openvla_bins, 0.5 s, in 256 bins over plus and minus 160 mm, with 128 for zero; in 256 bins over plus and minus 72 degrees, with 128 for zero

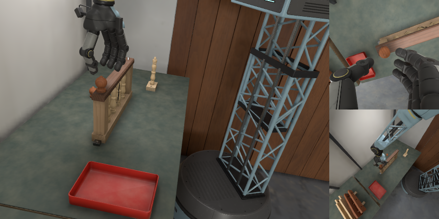R -193 -142 777, -14 86 48, 50 -36 79, 50, tips 0 -38 176, 30 35 178, 0 35 178, -30 35 178. Camera 571, 13 -86 -49

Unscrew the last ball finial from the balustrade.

120 158 148 128 128 128 83 128 128 128 128 128 128 128 128 128 128 128 128
